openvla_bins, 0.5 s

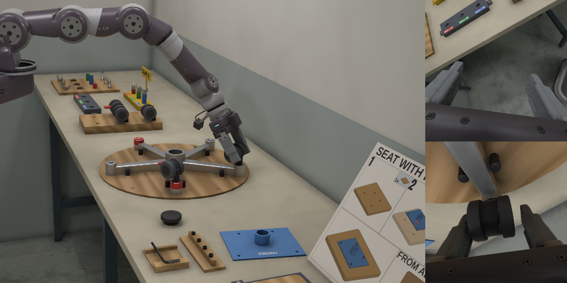R 79 37 1831, 46 89 8, 39 -28 88, 70. L -797 -284 2237, 61 64 46, -16 67 -72, 94. Base. Camera 1549, 4 -95 -32

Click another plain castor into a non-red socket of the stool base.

94 69 138 129 118 127 189 128 128 128 128 128 128 255 128 128 128
